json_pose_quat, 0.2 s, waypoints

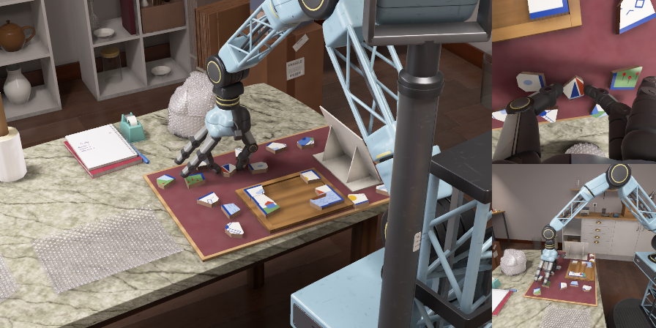R 769 -26 794, 1 3 -100, 36 93 3, 38, tips 0 -33 176, 30 121 160, 0 28 179, -30 125 157. Base. Camera -690 913 1878, 70 -48 -53, -57 -82 -2
{"arm": {"position": [0.769, -0.026, 0.794], "rotation": [0.004, 0.184, 0.983, 0.014], "gripper": 0.038, "thumb": [0.000, -0.033, 0.176], "index": [0.030, 0.121, 0.160], "middle": [0.000, 0.028, 0.179], "ring": [-0.030, 0.125, 0.157]}, "base": [0.000, 0.000, 0.000]}

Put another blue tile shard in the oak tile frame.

{"arm": {"position": [0.770, -0.025, 0.793], "rotation": [0.004, 0.184, 0.983, 0.016], "gripper": 0.022, "thumb": [0.000, -0.029, 0.175], "index": [0.030, 0.119, 0.161], "middle": [0.000, 0.023, 0.176], "ring": [-0.030, 0.118, 0.163]}}
